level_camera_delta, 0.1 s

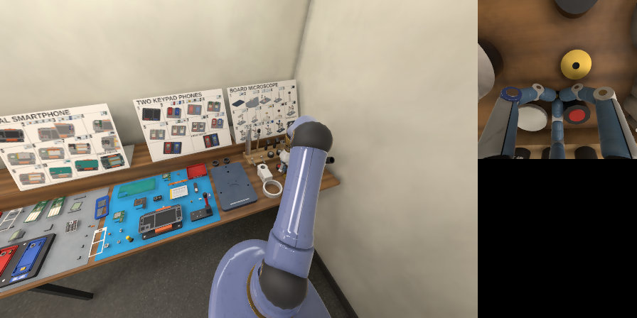R 256 651 593, 3 100 -1, -96 3 27, 8, tips 0 -11 132, 10 6 132, -10 6 132. Base. Camera 648, 0 69 72, 100 0 0

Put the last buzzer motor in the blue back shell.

R500500500500500500495t500502499i498498499m503499499 B500500500
